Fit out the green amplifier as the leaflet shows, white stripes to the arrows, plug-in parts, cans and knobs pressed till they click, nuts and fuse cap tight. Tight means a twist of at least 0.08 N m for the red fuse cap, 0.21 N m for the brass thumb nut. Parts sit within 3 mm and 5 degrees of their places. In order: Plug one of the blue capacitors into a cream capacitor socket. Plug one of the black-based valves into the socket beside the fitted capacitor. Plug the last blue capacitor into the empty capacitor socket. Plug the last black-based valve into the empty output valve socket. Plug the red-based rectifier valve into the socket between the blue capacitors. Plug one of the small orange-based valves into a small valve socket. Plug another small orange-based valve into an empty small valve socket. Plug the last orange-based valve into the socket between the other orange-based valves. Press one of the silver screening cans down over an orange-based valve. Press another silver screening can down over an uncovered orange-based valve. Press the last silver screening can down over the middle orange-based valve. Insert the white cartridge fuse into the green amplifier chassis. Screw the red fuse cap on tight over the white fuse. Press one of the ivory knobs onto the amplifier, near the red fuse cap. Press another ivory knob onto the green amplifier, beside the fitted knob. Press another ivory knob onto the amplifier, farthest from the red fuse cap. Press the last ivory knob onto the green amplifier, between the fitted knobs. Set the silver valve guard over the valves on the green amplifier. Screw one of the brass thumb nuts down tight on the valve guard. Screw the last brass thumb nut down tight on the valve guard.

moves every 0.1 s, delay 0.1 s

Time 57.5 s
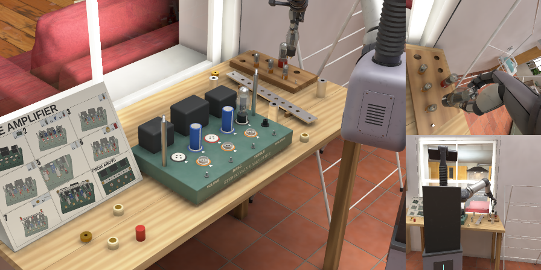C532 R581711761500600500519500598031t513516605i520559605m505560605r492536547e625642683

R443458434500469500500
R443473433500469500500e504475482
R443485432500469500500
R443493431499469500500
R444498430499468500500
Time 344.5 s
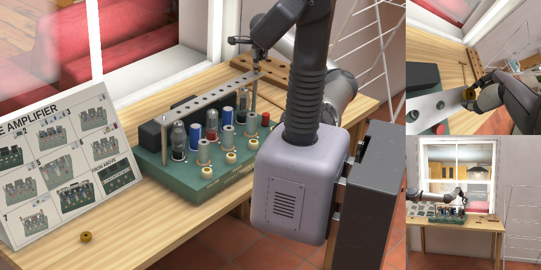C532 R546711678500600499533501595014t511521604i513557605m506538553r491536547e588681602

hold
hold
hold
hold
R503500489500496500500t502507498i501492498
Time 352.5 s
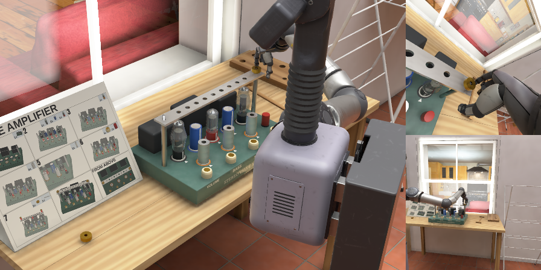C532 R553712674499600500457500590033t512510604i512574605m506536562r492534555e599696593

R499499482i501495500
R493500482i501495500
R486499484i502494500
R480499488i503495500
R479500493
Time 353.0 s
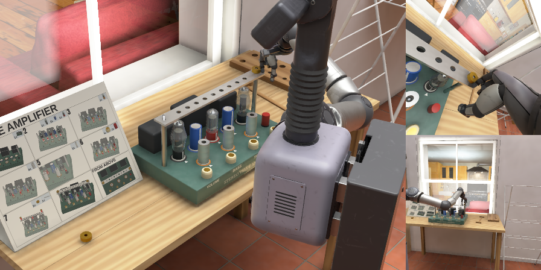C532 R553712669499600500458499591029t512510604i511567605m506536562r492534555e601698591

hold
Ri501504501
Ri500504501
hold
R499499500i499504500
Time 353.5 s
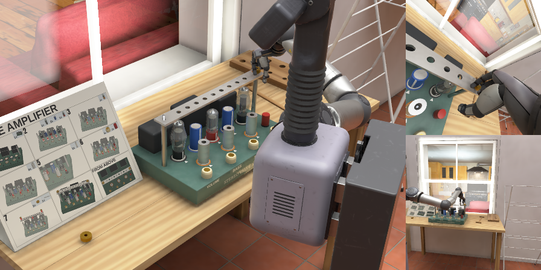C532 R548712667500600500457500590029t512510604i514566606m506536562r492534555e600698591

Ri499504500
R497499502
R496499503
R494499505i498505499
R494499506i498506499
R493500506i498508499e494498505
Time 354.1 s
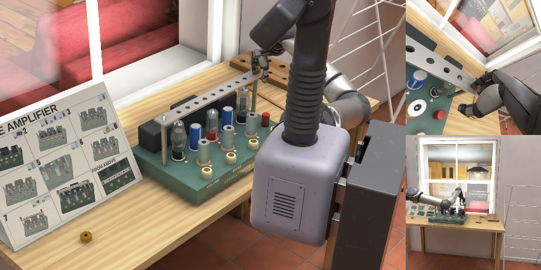C532 R547712668500600500457500590028t512510604i513565606m506536562r492534555e599697592

R495500507
R498500507i498508500
R500500507
R502499507i499505500
R504499506
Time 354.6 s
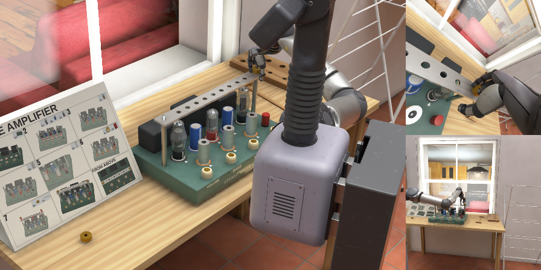C532 R545712670500600500457500590031t512510604i513570605m506536562r492534555e597696594

R506500506
R507500505i498501500
R507500505i498499500
R507499504i498496500
R508499503i498494500
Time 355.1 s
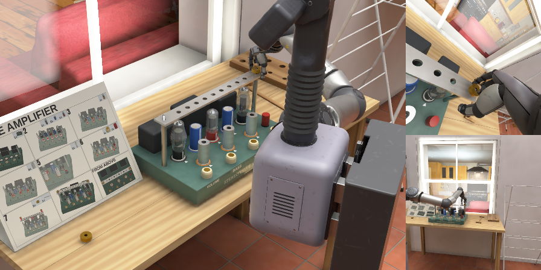C532 R547712673500600500457500590034t512510604i512576605m506536562r492534555e597695595

R509499501i499493500
R509500500i499492500
R509500499i500491500
R509499499i500489500
R509499498i501489500
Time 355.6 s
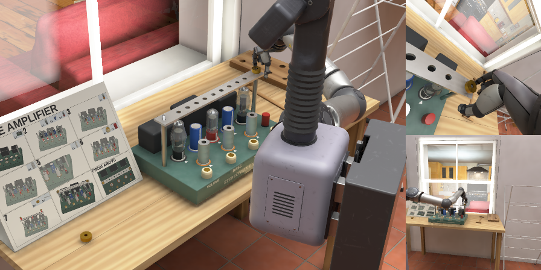C532 R550712674499600500457500590033t512510604i511574605m506536562r492534555e597695594

R508499497500500499500i502488500
R507499496
R506499494i502491499
R504499493i502493499
R502499491
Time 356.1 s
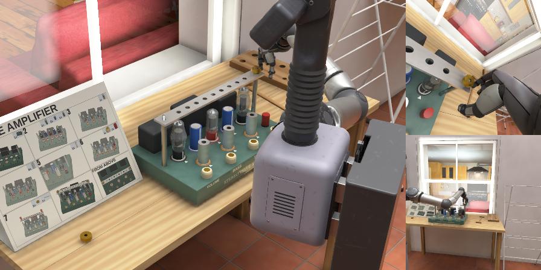C532 R553712674500600500457500590029t512510604i512566605m506536562r492534555e598696593

R500499491i501498500
R499500491i501501501
R499500492i501503501
R497500492i501503501
R495500492i501503500
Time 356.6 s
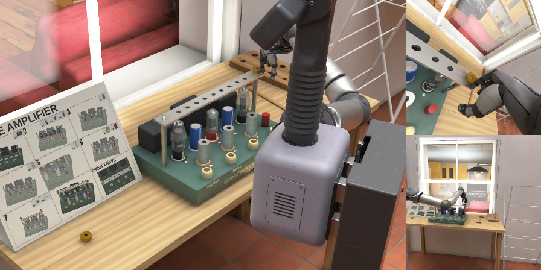C532 R554712671500600500458500591028t512510604i513564605m506536562r492534555e600698591

R493500492i501503500
R492500493
R492500493i501504500
R491500494i501505501
R491500496i501506501
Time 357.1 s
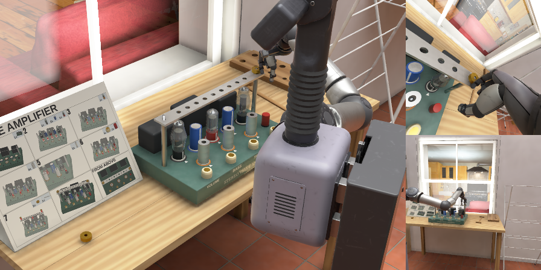C532 R552712668500600500458500591028t512510604i513565605m506536562r492534555e600699591

R490500498
R490501499i501506500
R489501500i501507500
R490501500i501508500
R490500502i501509499
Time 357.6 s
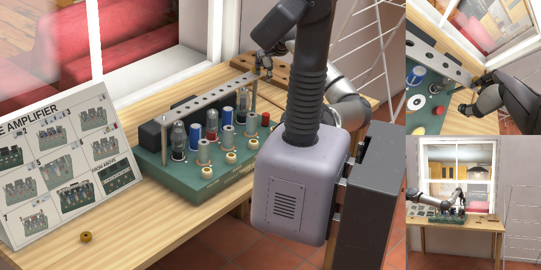C532 R549712667500600500457500590028t512510604i513565606m506536562r492534555e600698591

R491500503i500509499
R492500505
R493500506
R494500506i498507500
R495500507
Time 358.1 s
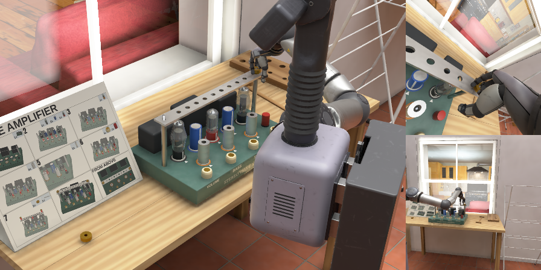C532 R546712668500600500457500590030t512510604i514569605m506536562r492534555e599697592

R497500507
R499500507i498504499
R501500508
R503499508i497504499
R505499507i497504500
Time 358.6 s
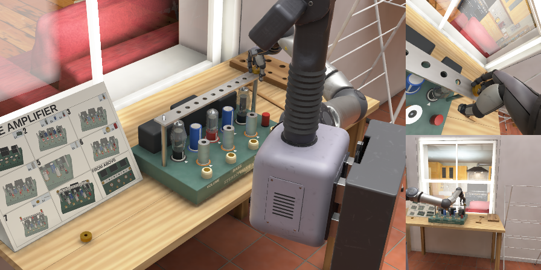C532 R545712670500600500457500590031t512510604i514570605m506536562r492534555e598695594

R507499506
R507499504i498499500
R508499504i498497500
R509500504i498495500
R511500504i498494500
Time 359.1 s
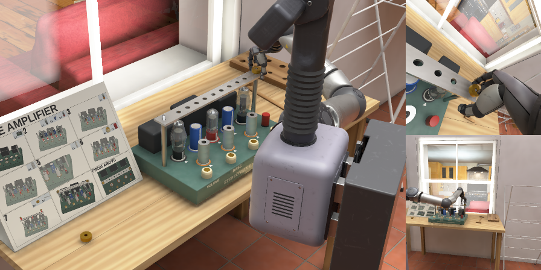C532 R546712673500600500456500590033t512510604i513575605m506536562r492534555e597695594

R511500503i497493500
R512500502i497492500
R501499498500500500500i497490500
R496498496500500500500i500489500
R494498495i500488500
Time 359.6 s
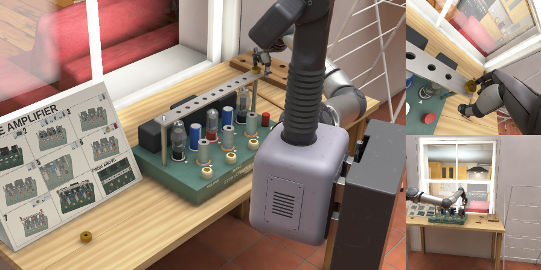C532 R549712675500600500457500590033t512510604i511575605m506536562r492534555e597695594

Ri501487500
Ri502487500
Ri502486499
R498499496500500500500i503485499
R498499499i503484499
R497499502
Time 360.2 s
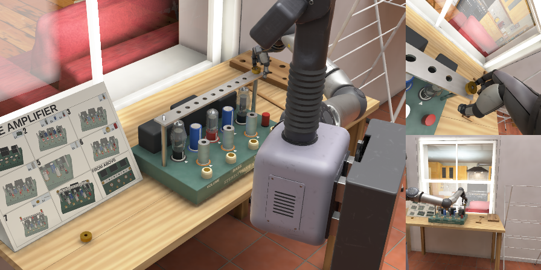C532 R548712675500600500457500590032t512510604i510573605m506536562r492534555e597694595

R494498504499500500500i503484499
R491498506i503485499
R491498505i503487499
Ri503491499
hold
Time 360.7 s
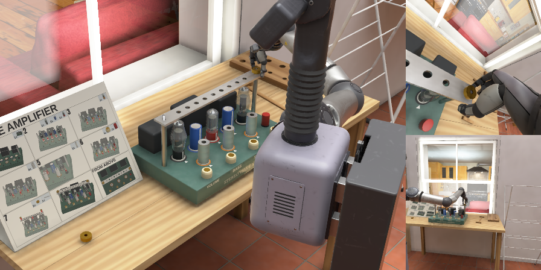C532 R546712677500600499458501591027t512510604i512562605m506536562r492534555e595692597

Ri502497499
Ri501499500
Ri500501500
Ri499502500
Ri499503500
Rt501506500i499501500
Rt500506501i499501501
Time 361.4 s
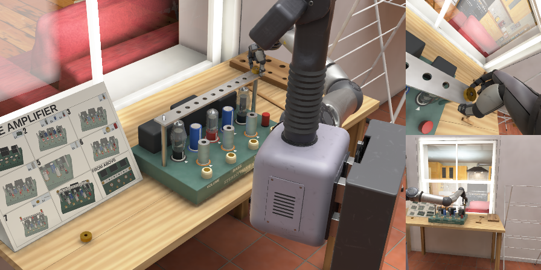C532 R546712677500600499457500590027t512510604i514563605m506536562r492534555e595691597

Ri499501501
Rt500504500
Rt500505500i500501500
Rt500505500
Rt500505500
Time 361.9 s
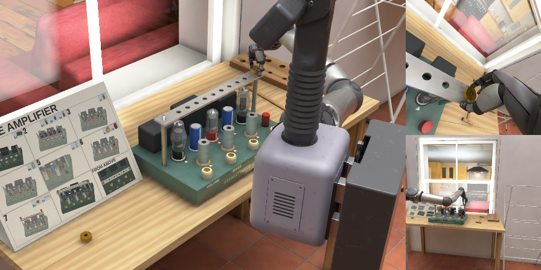C532 R546712677500600499457500590020t513518605i513565606m506536562r492534555e595691597

Rt500505500
Rt500505500
Rt500504500
Rt500502499i500496499
Rt501510497i501487498m500500499r500500499
Rt502520492i502478494m500500497r500500497
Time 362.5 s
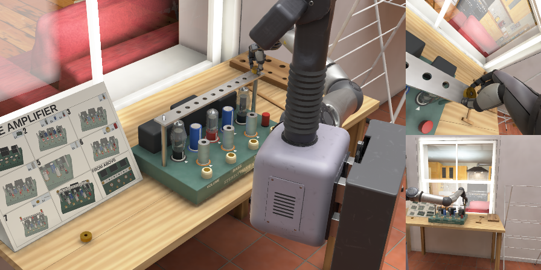C532 R546712677500600499457500590013t513524605i513563605m506536562r492534555e595691597

Rt502523490i503477493
Rt502525490i503477493m500500497
Ri504476492m500500497r500500498
Rr500500498
Rt502525490m500500497r500500498
